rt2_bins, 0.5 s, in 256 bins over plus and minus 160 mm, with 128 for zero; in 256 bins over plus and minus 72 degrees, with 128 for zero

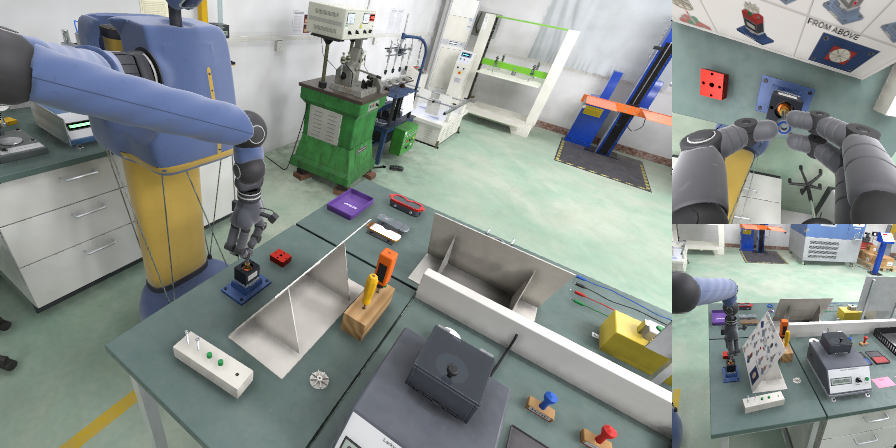R 638 -231 152, -1 0 -100, 23 -97 0, 9, tips 0 -18 159, 15 12 161, -15 14 161. Base. Camera 1223 -786 826, -40 72 -57, 81 57 15

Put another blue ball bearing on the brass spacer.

0 127 128 120 128 128 128 255 128 128 128 128 128 128 128 128 128 128 128 128
